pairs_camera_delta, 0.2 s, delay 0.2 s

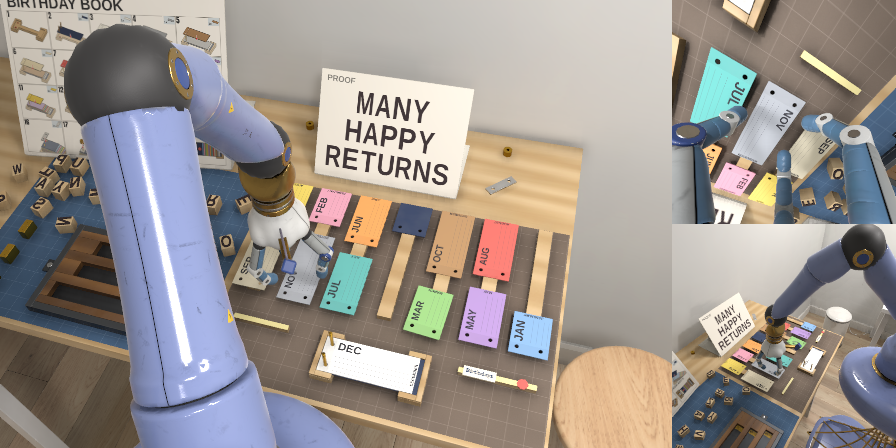R -75 62 1038, 7 62 78, -95 -18 24, 63, tips 0 -54 146, 27 16 147, -28 16 147. Base. Camera 896, -7 -62 -78

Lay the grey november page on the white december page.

position x=+0 y=+4 z=+7 rotation rx=+0.4 ry=+0.1 rz=+0.3 grip=+1 thumb thumb_x=+0 thumb_y=+1 thumb_z=+1 index index_x=+0 index_y=+0 index_z=+0 middle middle_x=+0 middle_y=+0 middle_z=+0 | base forward=+0 left=+0 turn_left=+0.0
